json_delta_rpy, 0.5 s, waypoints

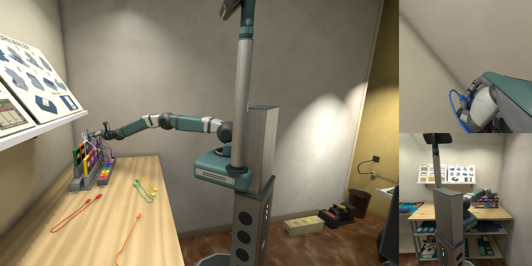R 945 216 207, 64 74 -19, 75 -66 -2, 0, tips 19 36 106, 19 58 109, 6 45 63. Base. Camera -319 871 501, 52 -83 -20, -84 -53 3

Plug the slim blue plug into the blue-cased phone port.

{"arm": {"position": {"x": -0.4, "y": 1.1, "z": -12.9}, "rotation": {"roll": 0.5, "pitch": 0.3, "yaw": 0.1}, "thumb": {"thumb_x": 1.2, "thumb_y": 22.0, "thumb_z": -15.0}, "index": {"index_x": 4.0, "index_y": -21.0, "index_z": -15.0}, "middle": {"middle_x": 0.0, "middle_y": 0.4, "middle_z": 0.5}}}
